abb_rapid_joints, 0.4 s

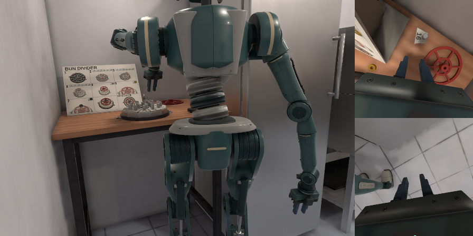R joints -8 28 -58 21 16 16 -138, 77 -428 443, 24 2 -97, 7 -100 0, 30. L joints 100 30 -116 69 -91 70 76, 624 261 983, 23 18 -96, 60 -80 0, 30. Torso joints 441. Base. Camera -885 145 1131, 97 -2 -22, -4 -100 -4
T_ROB_R: MoveAbsJ [-8.1,28.3,-57.9,20.7,16.3,16.0,-137.6], vmax, fine, tool0;
T_ROB_R: g_MoveTo 30.3;
T_ROB_L: MoveAbsJ [100.5,30.3,-116.3,68.5,-90.6,69.6,76.2], vmax, fine, tool0;
T_ROB_L: g_MoveTo 29.6;
Set_torso [440.9];
Set_base [0.0,0.0,0.0];

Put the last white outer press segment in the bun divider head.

T_ROB_R: MoveAbsJ [-8.0,28.1,-58.1,20.4,16.2,16.2,-137.5], vmax, fine, tool0;
T_ROB_L: MoveAbsJ [91.9,16.8,-114.3,37.2,-89.0,67.9,66.4], vmax, fine, tool0;
Set_base [0.0,0.1,0.0];
